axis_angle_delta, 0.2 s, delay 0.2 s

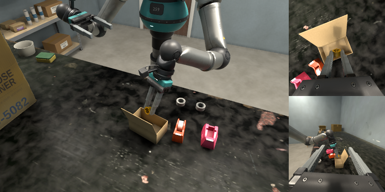R 366 -103 329, 28 96 -7, 96 -28 -5, 80. L 455 137 105, 31 -18 -94, -45 -89 2, 23. Camera 919 347 623, -67 -33 -66, -43 90 -1

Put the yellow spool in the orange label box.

right position: 0.0 0.0 0.0
left position: 0.2 -0.5 -0.4; rotation: -0.58 0.21 0.79 1.8; gripper: 0.0
